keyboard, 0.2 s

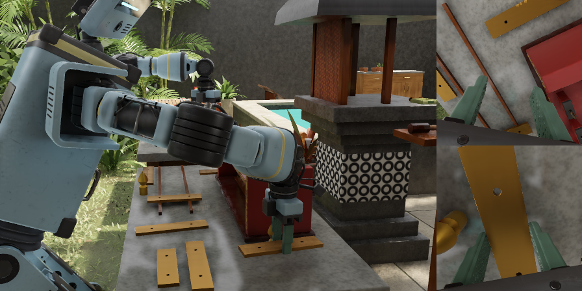R 147 444 933, -1 100 1, 27 1 -96, 48. L -50 266 1679, 1 100 0, 86 -1 -52, 53. Base. Camera 506, 0 22 98, 100 1 0

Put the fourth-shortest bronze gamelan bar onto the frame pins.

R> a1 r42 w20 e1 x10
